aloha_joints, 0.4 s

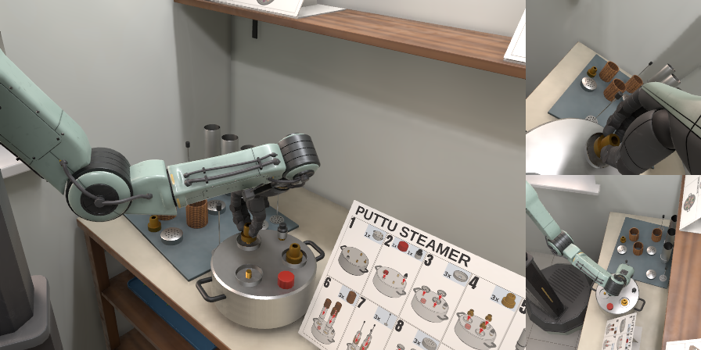R joints 97 28 71 38 -108 -99, 136 -520 148, 2 0 -100, 98 20 2, 13, tips 20 40 148, 30 72 149, 9 73 149, -13 52 68. Torso joints 827. Base. Camera -641 -213 752, 80 -35 -49, -38 -92 3
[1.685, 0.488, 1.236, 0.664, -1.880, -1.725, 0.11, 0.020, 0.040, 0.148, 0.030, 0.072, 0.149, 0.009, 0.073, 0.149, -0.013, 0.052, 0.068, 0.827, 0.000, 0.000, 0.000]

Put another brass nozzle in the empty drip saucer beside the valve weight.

[1.704, 0.400, 1.351, 0.676, -1.757, -1.526, 0.00, 0.023, 0.069, 0.136, 0.028, 0.057, 0.144, 0.007, 0.056, 0.142, -0.013, 0.052, 0.068, 0.827, 0.000, 0.000, 0.000]
